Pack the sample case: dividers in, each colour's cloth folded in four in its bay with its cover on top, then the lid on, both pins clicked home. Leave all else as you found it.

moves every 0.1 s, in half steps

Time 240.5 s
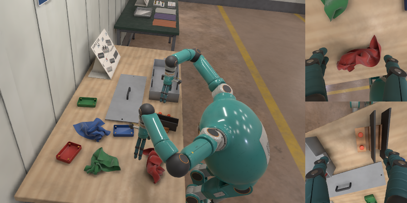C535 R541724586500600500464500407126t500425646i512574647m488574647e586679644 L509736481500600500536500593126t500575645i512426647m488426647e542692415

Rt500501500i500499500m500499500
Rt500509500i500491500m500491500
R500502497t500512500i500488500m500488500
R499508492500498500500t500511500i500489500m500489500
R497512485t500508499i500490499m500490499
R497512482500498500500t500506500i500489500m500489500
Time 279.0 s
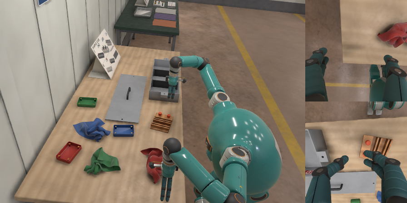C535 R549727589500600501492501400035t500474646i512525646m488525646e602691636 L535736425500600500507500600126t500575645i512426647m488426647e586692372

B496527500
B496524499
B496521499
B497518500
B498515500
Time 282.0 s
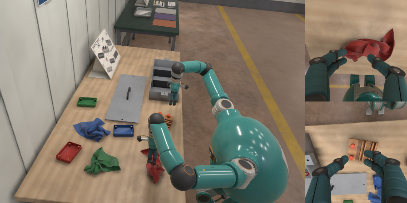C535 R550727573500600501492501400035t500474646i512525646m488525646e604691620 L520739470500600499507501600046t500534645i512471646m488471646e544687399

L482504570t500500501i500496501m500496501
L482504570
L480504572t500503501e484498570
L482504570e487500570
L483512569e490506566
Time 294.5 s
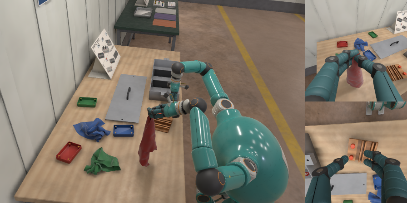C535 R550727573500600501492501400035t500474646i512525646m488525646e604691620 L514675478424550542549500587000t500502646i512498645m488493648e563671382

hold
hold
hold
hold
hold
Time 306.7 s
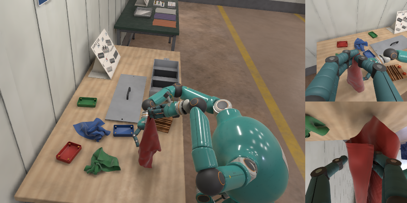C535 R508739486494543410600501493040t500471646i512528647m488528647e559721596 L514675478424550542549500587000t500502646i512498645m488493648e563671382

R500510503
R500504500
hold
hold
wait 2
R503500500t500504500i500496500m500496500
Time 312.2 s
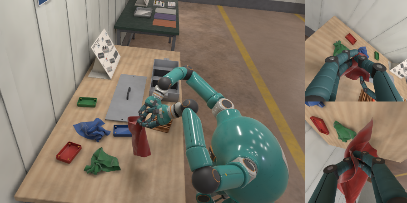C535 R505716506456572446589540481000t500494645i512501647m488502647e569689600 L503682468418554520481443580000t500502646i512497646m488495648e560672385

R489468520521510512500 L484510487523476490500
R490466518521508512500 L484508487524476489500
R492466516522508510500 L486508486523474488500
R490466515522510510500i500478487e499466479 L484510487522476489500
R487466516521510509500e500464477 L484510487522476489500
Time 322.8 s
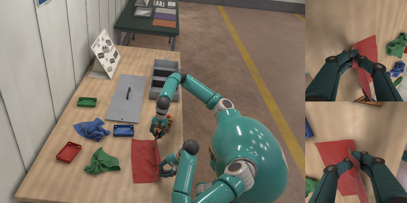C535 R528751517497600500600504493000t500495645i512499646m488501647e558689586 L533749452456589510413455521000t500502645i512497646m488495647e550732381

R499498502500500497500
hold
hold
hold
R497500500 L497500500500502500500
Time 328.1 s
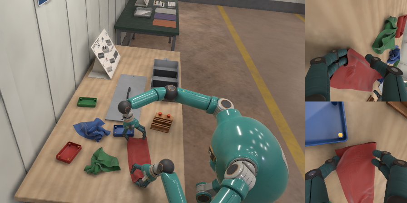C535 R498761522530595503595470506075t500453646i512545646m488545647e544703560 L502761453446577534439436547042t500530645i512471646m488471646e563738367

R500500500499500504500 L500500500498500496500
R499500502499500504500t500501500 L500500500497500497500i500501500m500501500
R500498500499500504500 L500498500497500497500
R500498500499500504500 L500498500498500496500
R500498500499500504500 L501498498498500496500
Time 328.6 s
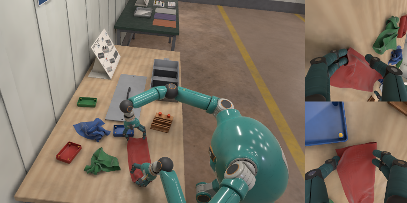C535 R498761522526597502596474506075t500453646i512546647m488546647e544702563 L502760453449580532436440548040t500529645i512472646m488472646e562738369

R500500500499500504500 L503498500498500496500
R498498499501500506500 L502498501498500496500
L500498500498500496500
R500498500500500503500 L501498498497500497500
R499500502499500504500 L501498498497500497500
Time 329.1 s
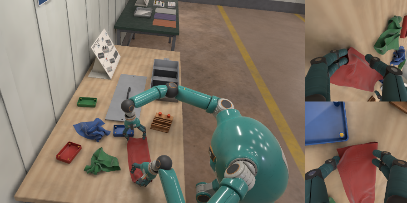C535 R497761522522597502597478506075t500454646i512546647m488546647e545701565 L502760452452582531434443549040t500529645i512472646m488472646e560737370

R499498502499500504500 L500498500498500496500
R500498500499500504500 L500498500498500496500
R500498500501500506500 L500498500498500496500
L500498500498500496500
R500500500500500503500 L500498500497500497500
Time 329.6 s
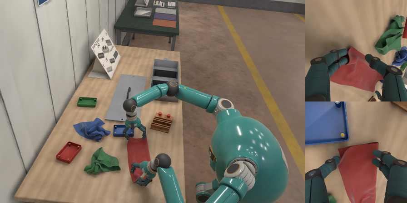C535 R497760522518598502598482506075t500454646i512546647m488546647e546701567 L502759452455584529432446551040t500529645i512472646m488472646e559736371

R500500500
hold
hold
R497492500 L500494497
R496482502 L498484493
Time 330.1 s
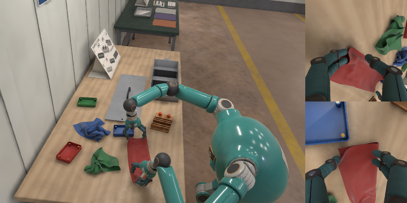C535 R497760523517598502598483507075t500454646i512546647m488546647e546700567 L502759452455585528432447551040t500529645i512472646m488472646e558735371

R496466505499502502500 L494470485498496493500
R498452509500504503500 L494460482494492488500
R509450515501510506500 L497460485493490484500
R520454519501518511500e523462539 L502466488492488478500
R529456524503522513500 L505470491489486476500
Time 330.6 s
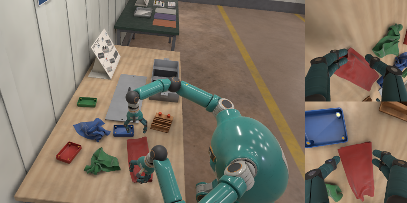C535 R498748525512599501599488499075t500454646i512546647m488546647e549694572 L502750448465591521423459548040t500529645i512472646m488472646e554728375

R534458525501524511500 L505472494488486477500e472456529
R535462523500524513500 L503474493488486477500e477448525
R532462521500524513500 L502474491490486477500e481450523
R523470516501518508500 L502482494494490482500e489462514
R514484511501510506500 L504490495495494491500e494478508
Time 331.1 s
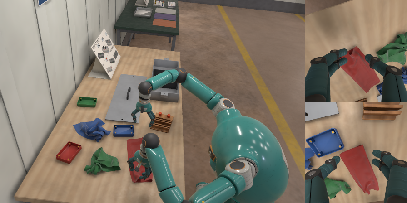C535 R506738531501600500597499478075t500454646i512546647m488546647e558686585 L503743446482598509411480541040t500529645i512472646m488472646e548717381

R506492505 L501494498497498495500e497490503
hold
L500500500500500500500
hold
R500502497t500502500i500497500m500497500
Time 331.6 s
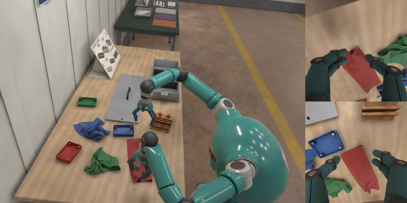C535 R507737532499600500597501476075t500454646i512546647m488546647e559685586 L504742446485599507410483540040t500529645i512472646m488472646e547715381

R499502494500506500500t500504500i500496500
R499504486500512500500t500502500i500498500m500498500
R499510473500522500500t500506500i500495500m500496500
R497514462500530500500t500499500i500499500m500499500
R497516459500534500500t500499500i500501500
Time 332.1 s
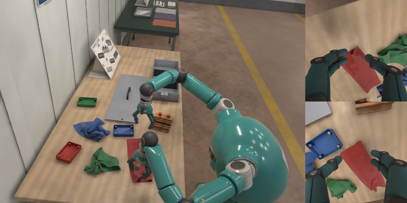C535 R507739526500600500592500461066t500458646i512541647m488542647e557686582 L504742446484599507410483540040t500529645i512472646m488472646e547715381

R497516459500534500500i500502500m500501500
R497516456500534500500
R497516456500534500500
R497516459500534500500e487498469
R497516459500534500500e488496467
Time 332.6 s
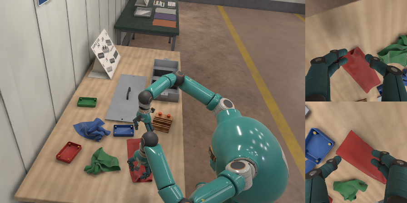C535 R506743515500600501574500433069t500456646i512543647m488542647e552686573 L504742446484599507410483540040t500529645i512472646m488472646e547715381

R498516458500534500500e488498467
R497516456500534500500e489498466
R497516456499534502500
R498516458500534500500
R497514459500534500500
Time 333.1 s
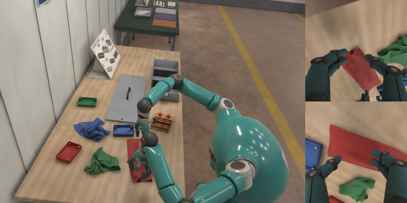C535 R505748503500600501549501413069t500456646i512543647m488542647e549686563 L504742446484599507410483540040t500529645i512472646m488472646e547715381

R497516456499536502500
R497518456499534502500
R497524459500532500500
R498540468500528500500
R499554476500522500500e491522480
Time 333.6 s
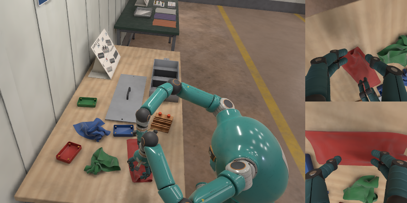C535 R505755492500600501519501402069t500456646i512543647m488542647e546689554 L504742446484599507410483540040t500529645i512472646m488472646e547715381

R499546486e494516488
R499530494e497512497
R500514500499500502500e497508503
Re500500503
hold
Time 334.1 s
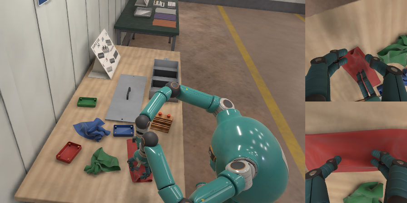C535 R505762490499600500514500401069t500456646i512543647m488542647e545692552 L504742446484599507410483540040t500529645i512472646m488472646e547715381

hold
R500502500
hold
R499506502
R500510500
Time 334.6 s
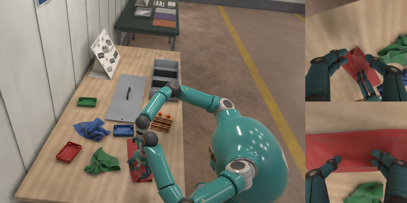C535 R505763490499600500515500401069t500456646i512543647m488542647e545692552 L504742446484599507410483540040t500529645i512472646m488472646e547715381

R500512500
R500510500
R500506500
R500504500
hold
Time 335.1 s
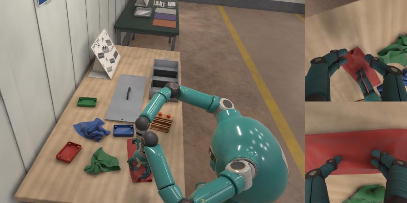C535 R505765490499600500515500401069t500456646i512543647m488542647e544694552 L504742446484599507410483540040t500529645i512472646m488472646e547715381

hold
hold
R500502500
R500504500
R500506500
R500504500
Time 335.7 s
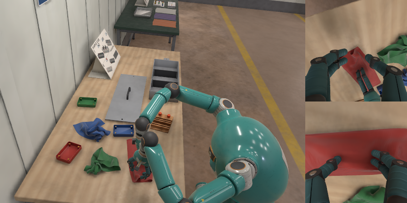C535 R505766490499600500515500401069t500456646i512543647m488542647e544694552 L504742446484599507410483540040t500529645i512472646m488472646e547715381

R500502500
hold
hold
R500502500
Rm500501500
R500502500
R500504500
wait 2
Rt500505500i500495500m500495500
hold
Rt500505500i500495500m500495500
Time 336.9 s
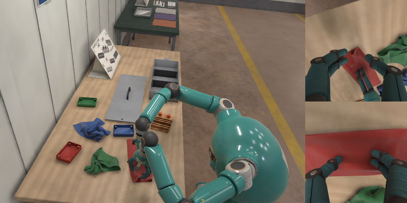C535 R505766490499600500515500401064t500459646i512541646m488540647e544694552 L504742446484599507410483540040t500529645i512472646m488472646e547715381

Rt500505500i500495500m500495500
Rt500505500i500495500m500495500
Rt500505500i500495500m500495500
Rt500505500i500495500m500495500
Rt500505500i500495500m500495500
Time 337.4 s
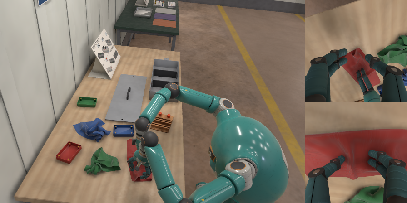C535 R505766490499600500515500401052t500466646i512535646m488535647e544694552 L504742446484599507410483540040t500529645i512472646m488472646e547715381

Rt500505500i500495500m500495500
Rt500506500i500495500m500495500
Rt500506500i500495500m500495500
Rt500506500i500495500m500495500
Rt500506500i500495500m500495500
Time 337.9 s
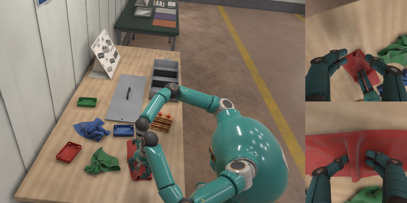C535 R505766490499600500515500401039t500474646i512530647m488529647e544694552 L504742446484599507410483540040t500529645i512472646m488472646e547715381

Rt500506500i500495500m500495500
Rt500506500i500495500m500495500
Rt500506500i500495500m500495500
Rt500506499i500495500m500495500
Rt500506499i500495500m500495500
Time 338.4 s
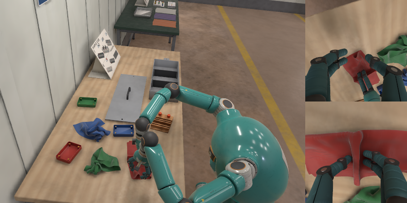C535 R505766490499600500515500401024t500482646i512523646m488523646e544694552 L504742446484599507410483540040t500529645i512472646m488472646e547715381

Rt500506500i500495500m500495500
Ri500495500m500495500
Rt500504500i500496500m500495500
Rt500505500i500496500m500495500
Rt500505500i500496500m500495500
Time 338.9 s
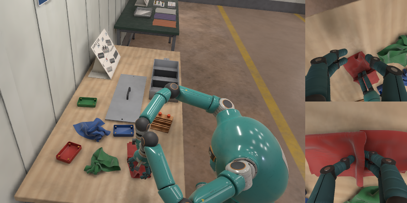C535 R505766490499600500515500401010t500489646i512517646m488516646e544694552 L504742446484599507410483540040t500529645i512472646m488472646e547715381

Rt500505500i500496500m500495500
Rt500505500i500496500m500495500
Rt500506500i500495500m500495500
Rt500506499i500495500m500495500
Rt500501499i500495500m500494500
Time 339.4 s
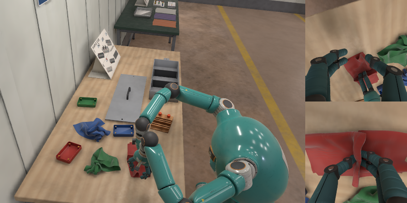C535 R505766490499600500515500401002t500494647i512513647m488512648e544694552 L504742446484599507410483540040t500529645i512472646m488472646e547715381

Ri500494499m500496499
Ri500493499m500498499
Ri500493499
hold
Rt500507497i500495498m500494498
Rt500518491i500487494m500486494
Rt500528483i500479489m500478489
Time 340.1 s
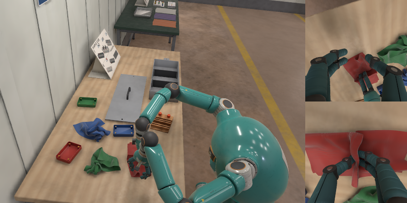C535 R505766490499600500515500401000t500492646i512509647m488510647e544694552 L504742446484599507410483540040t500529645i512472646m488472646e547715381

Rt500530481i500477488m500476488
Rm500477488
hold
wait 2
R500500500
R500494500
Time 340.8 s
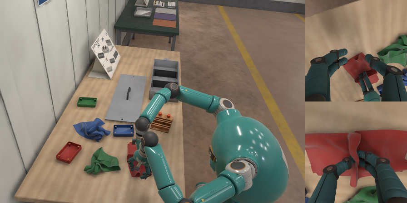C535 R505766490499600500515500401000t500493646i512509647m488509646e544694552 L504742446484599507410483540040t500529645i512472646m488472646e547715381

R500486500
R500474500
R500466500
R500464500
R500464500
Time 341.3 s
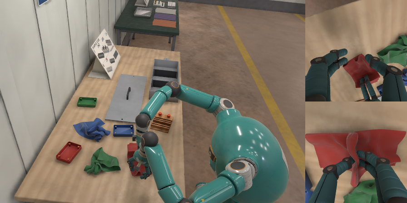C535 R505759490499600500515500401000t500493646i512509647m488509646e545691552 L504742446484599507410483540040t500529645i512472646m488472646e547715381

R500462500e505480497
R500462500e507476495
R500462500
R500464500
R502464501
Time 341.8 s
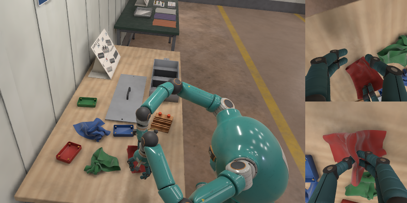C535 R505749490499600500515500401000t500493646i512509647m488509646e547686552 L504742446484599507410483540040t500529645i512472646m488472646e547715381

R502462501
R502462501
R502464501
R503464503
R506464505e510478500
